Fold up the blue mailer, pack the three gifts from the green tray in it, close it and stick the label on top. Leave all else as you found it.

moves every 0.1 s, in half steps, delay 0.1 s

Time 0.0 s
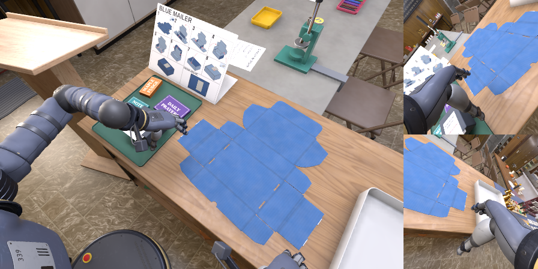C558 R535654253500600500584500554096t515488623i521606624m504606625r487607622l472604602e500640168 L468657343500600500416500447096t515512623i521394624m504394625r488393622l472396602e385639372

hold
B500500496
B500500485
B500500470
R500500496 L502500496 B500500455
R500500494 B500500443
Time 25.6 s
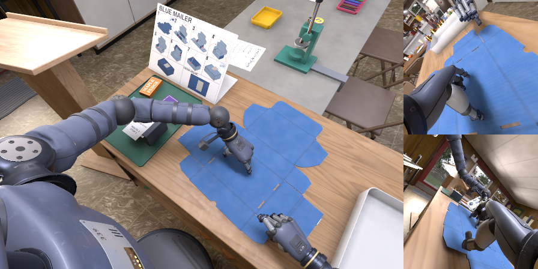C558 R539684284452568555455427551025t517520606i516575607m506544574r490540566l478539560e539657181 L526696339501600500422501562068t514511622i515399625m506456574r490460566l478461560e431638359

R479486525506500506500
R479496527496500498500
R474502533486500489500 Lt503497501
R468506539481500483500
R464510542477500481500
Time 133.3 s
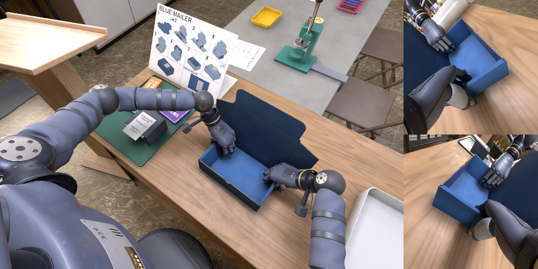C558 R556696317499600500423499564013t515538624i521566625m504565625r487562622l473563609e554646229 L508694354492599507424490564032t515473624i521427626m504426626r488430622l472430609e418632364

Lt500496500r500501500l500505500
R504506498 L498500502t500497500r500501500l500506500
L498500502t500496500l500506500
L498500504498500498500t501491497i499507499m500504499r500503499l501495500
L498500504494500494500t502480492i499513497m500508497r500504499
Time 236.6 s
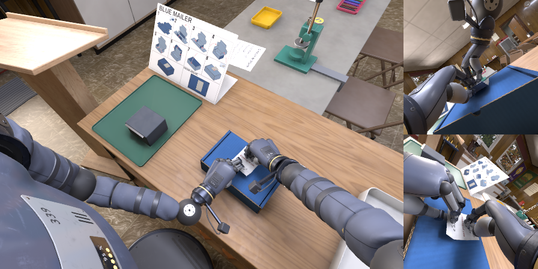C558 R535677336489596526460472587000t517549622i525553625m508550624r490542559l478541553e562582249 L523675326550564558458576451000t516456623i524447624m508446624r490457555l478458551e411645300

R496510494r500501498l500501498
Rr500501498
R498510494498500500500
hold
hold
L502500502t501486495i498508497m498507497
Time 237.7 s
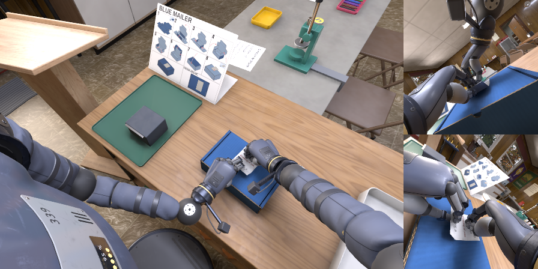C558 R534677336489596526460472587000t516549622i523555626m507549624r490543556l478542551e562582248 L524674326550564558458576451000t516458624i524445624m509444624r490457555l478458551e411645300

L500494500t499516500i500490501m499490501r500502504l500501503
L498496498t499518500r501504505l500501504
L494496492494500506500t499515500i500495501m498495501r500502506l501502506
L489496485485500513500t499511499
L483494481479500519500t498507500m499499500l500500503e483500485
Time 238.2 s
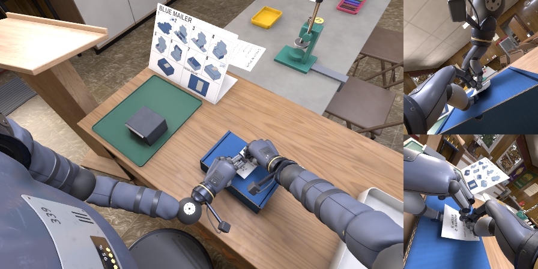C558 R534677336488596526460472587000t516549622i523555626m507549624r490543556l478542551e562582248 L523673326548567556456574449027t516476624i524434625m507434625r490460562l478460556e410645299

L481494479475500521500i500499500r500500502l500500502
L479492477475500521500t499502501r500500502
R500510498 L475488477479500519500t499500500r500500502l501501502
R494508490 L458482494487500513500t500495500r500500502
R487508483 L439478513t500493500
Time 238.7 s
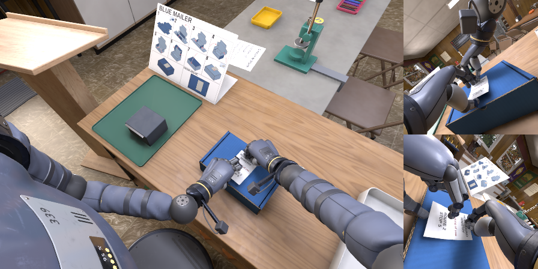C558 R534677336489596526460472587000t516549622i523555626m507549624r490543556l478542551e563583247 L517671320535584541445554436033t514481624i524433625m507433625r490460565l478461559e404644295

R479508475 L429474525
R475508471 L427474527
R472508467 L427474525e429478529
R470508465 L429474525e428472531
R470506465i498485493 L431474525e431468529
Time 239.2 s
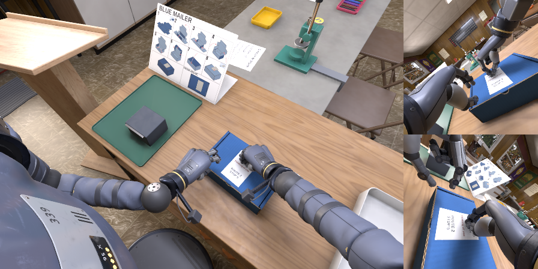C558 R529677329489596526460472587000t516549622i523555626m507549624r490543556l478542551e565588238 L498664325534585540445553436026t515474624i524433625m507433625r490460566l479461560e385639301

R472506465t501517491i499489495m497491495r500501498l500501498 L435476523e435468525
R474506467t499508496i500494498m497495498 L459484516
R475504469t499499499i500499500m499500500r500501498 L486494507
R479504475t499495501i500500501m502504503r499500500l501500500 L500500500
R485504479t499495501r500499503l501499502
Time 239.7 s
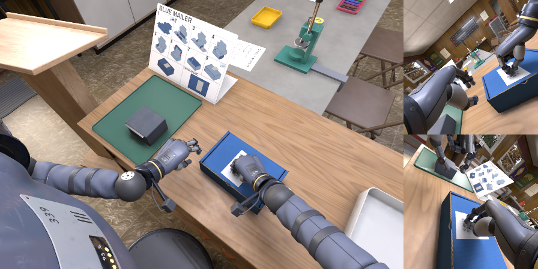C558 R522678321489596525460472588000t516549621i525555626m504547623r490544554l478543549e566595228 L487660329534585540445553436026t515474624i524433625m507433625r490460566l479461560e376635305

R491504488r500499504l501498504
Ri499499499r500499504
Ri499499499r500499503l501499503
hold
hold
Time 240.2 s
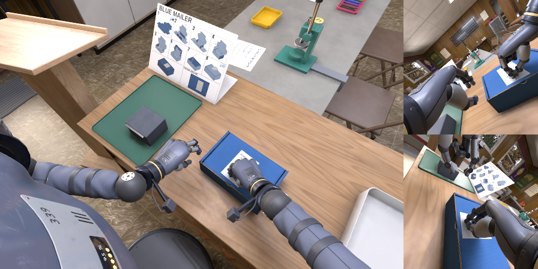C558 R521678319489596525460472587000t516548622i525555626m505547624r490542559l479541553e566596226 L487660329534585540445553436026t515474624i524433625m507433625r490460566l479461560e376635304

Rr500500501
R504482494498504500500t498492502i500503501m499507503l500500501 L496478508498502500500t500509500i500491500m500491500
R515442485498510500500t498470505i504522504m500528507r500500502l500500502 L487440519498506504500t500517500i500482500m500482500
R529420471498514500500t498452504i501542501m499551505 L482426541496510508500t501525500i500475500m500475500
R546432452498516500500t500448499i500540498m501549500r500500502 L483446567494514510500t501526500i500473500m500474500e481456595
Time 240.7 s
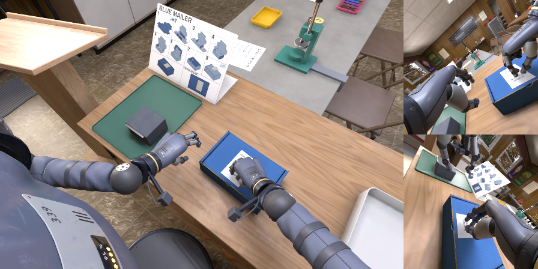C558 R523670317490596525464473589018t515532625i527568629m504563629r490542561l479540556e567594222 L485652332534586538442551436049t515485624i524421626m507421625r490460566l479461560e375633307

R559452439498516502500i498527496r500500502l500500502 L484472591491516512500t501520500i500480499m499477500e477434615
R567462433498516502500t500481496i498515496m501516496 L485486607491516512500t500515499e472416617
R571466429498516500500t500493498r500500502 L485490611491516512500i500495499e473402609
R572470427498516500500m501503499l500500501 L483492611491516512500m500498500
R570468425498518500500m501501499r500500502 L486492587492512510500
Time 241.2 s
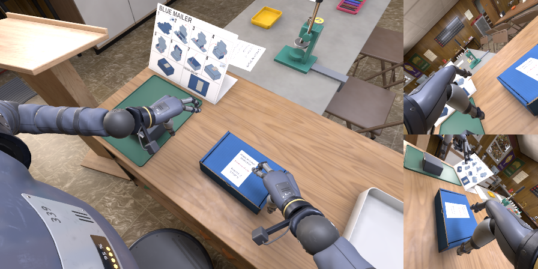C558 R540658301494597525478475594096t515487623i525606624m505607626r490542564l478540558e571583201 L480646357529592527428540443096t515511623i524397625m506394625r490460566l479461560e368615335

R570468425498518502500i499500500m501500499r500499501l500499501 L494494542
R572468425496516502500t500501500r500499501 L498498508
R574468427496516500500r500499501
R565472435498516500500l501499501
R548478450498512500500
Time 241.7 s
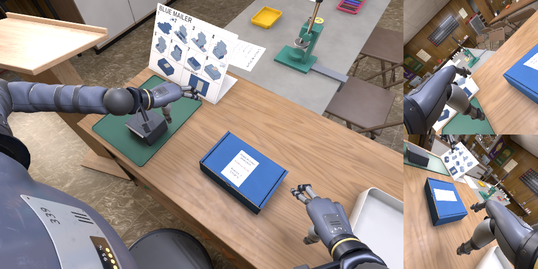C558 R560649281497597523494477597096t515488623i524606624m506607625r490540566l478539559e569567182 L478645365527593523425536444096t515512623i524394624m506394625r490460566l479461560e366604344

R538482462498508500500e491452486
R534486468498508500500e491466484 Le502502500
R525492475498506500500e487490479
R515494485
hold
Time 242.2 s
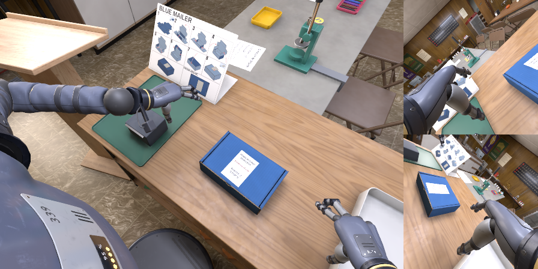C558 R569645272499597523501477597096t515488623i524606624m506607625r490540566l479539560e566558174 L478645365527593523425536444096t515512623i524394624m506394626r490460566l479461560e366604343

R502500498500500500500
hold
hold
hold
hold
hold
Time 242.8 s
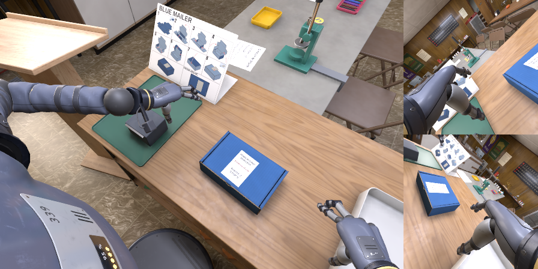C558 R569645272499597523501477597096t515488623i524606624m506607625r490540566l479539560e566558173 L478646365527593523425536444096t515512623i524394624m506394626r490460566l479461560e366604343

hold
hold
hold
hold
hold
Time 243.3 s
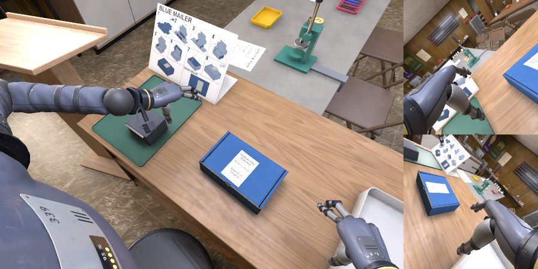C558 R569645272499597522501478597096t515488623i524606624m506607625r490540566l479539560e566558173 L478646365527593523425536444096t515512623i524394624m506394626r490460566l479461560e366604343

hold
hold
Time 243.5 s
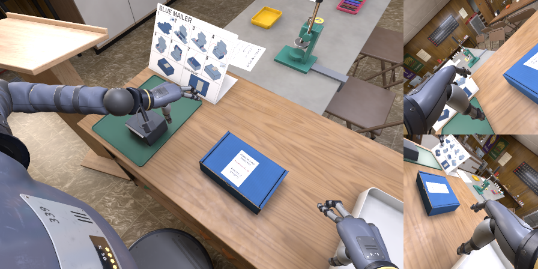C558 R569645272499597523501478597096t515488623i524606624m506607625r490540566l479539560e566558173 L478646365527593523425536444096t515512623i524394624m506394626r490460566l479461560e366604343

hold
hold
hold
hold
hold
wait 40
done
